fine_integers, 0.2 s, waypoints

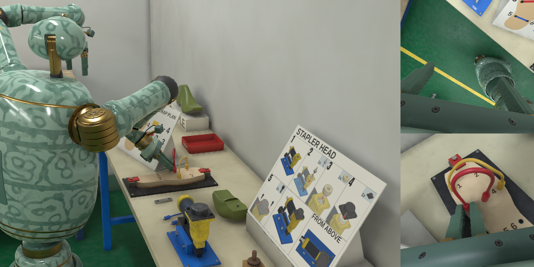R 500 -39 46, 50 -52 -69, -72 -70 0, 11. L 403 428 332, 0 0 -100, 0 -100 0, 110. Base. Camera -658 -1495 861, 62 70 -35, 75 -66 1
50001,-3883,4550,24311,-10310,10366,1098,40278,42755,33221,-31404,-6,19,11000,0,0,0

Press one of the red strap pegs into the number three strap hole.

49955,-3920,3874,24456,-10308,10129,0,40408,42748,33210,-31404,-8,34,11000,-11,-12,3
